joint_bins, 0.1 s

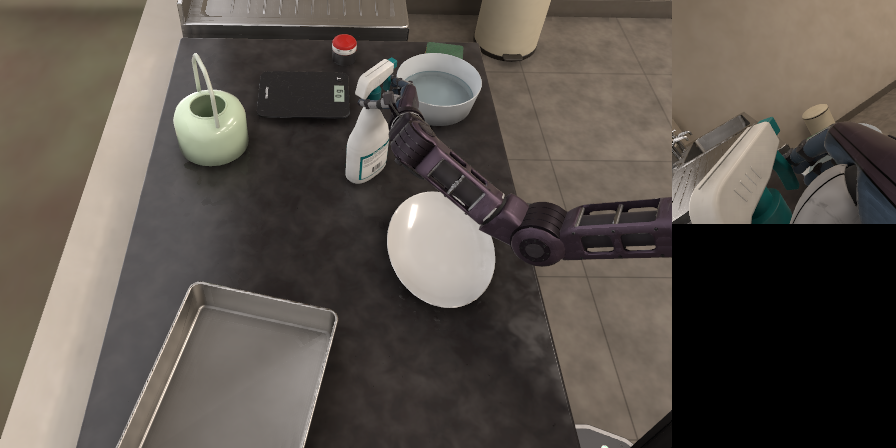R joints 47 18 24 66 114 65 -51, 564 -585 216, 64 -68 -34, -71 -70 6, 76, tips 13 -5 104, 17 84 106, 4 85 104, -11 81 103, -23 80 90. Torso joints 727. Camera 672 377 996, -2 -63 -78, -100 1 2

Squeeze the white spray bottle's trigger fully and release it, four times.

128 128 128 128 128 128 128 220 128 128 128 128 128 128 128 128 128 128 128 128 128 128 128 128
